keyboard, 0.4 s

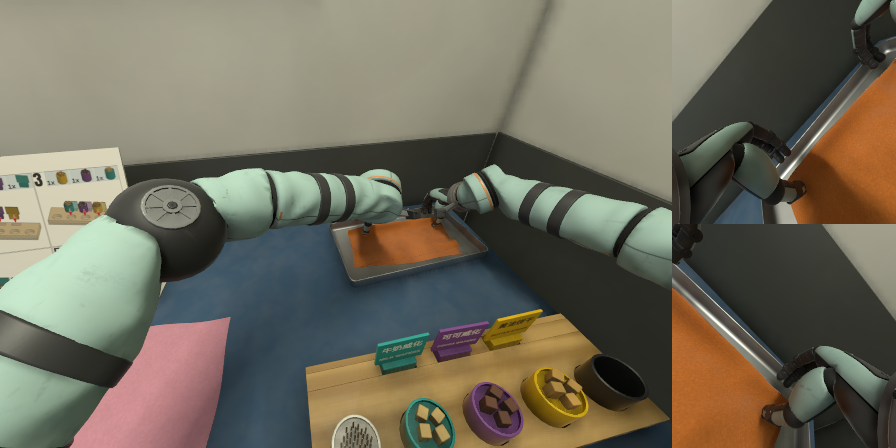R 244 382 523, -3 98 20, -15 -20 97, 35, tips 12 15 104, 18 62 105, 3 63 106. L 58 363 473, -3 98 20, 15 20 -97, 35, tips 12 -15 104, 18 -63 105, 3 -63 105. Base. Camera 410, -1 61 79, 100 2 0

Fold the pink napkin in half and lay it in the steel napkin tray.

R> a6 r42 s11 k1 e1 L> a27 r37 s22 k3 e3
